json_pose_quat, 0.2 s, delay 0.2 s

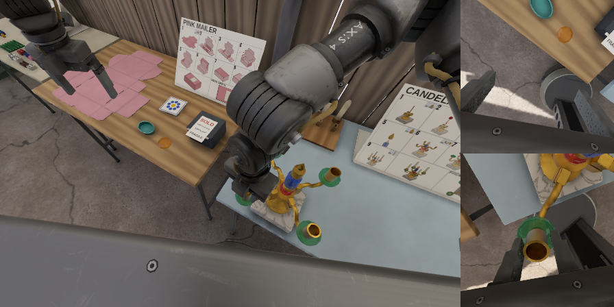R 300 -11 178, 0 0 -100, -54 -84 0, 36. L 474 422 315, 0 0 -100, 0 -100 0, 110. Base. Camera 120 9 634, 54 7 -84, 12 -99 0
{"right": {"position": [0.300, -0.011, 0.178], "rotation": [0.000, -0.959, 0.283, 0.001], "gripper": 0.036}, "left": {"position": [0.474, 0.422, 0.315], "rotation": [0.000, 1.000, 0.000, 0.000], "gripper": 0.110}, "base": [0.000, 0.000, 0.000]}

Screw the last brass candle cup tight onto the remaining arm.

{"right": {"rotation": [0.000, -0.975, -0.224, 0.001]}, "left": {"position": [0.474, 0.421, 0.315]}}
